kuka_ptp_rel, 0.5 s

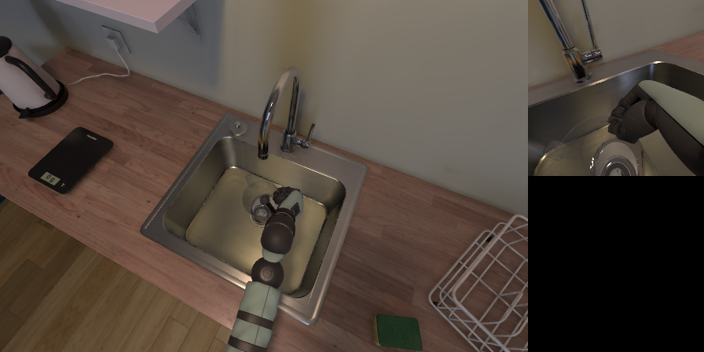R joints -9 8 90 0 -44 62, 585 134 883, 38 60 -70, 81 -58 -6, 0, tips 14 38 124, 21 50 125, 5 51 126, -11 50 123, -28 48 109. Torso joints 424. Base. Head 26 61. Camera 258 29 1612, 43 21 -88, 44 -90 0

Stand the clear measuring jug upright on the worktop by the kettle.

PTP_REL {A1 -2.82, A2 -6.05, A3 17.35, A4 0.14, A5 -11.51, A6 -0.25}
SET_index({index_x -0.1, index_y 0.5, index_z 1.4})
SET_ring({ring_x 0.9, ring_y -1.3, ring_z -1.0})
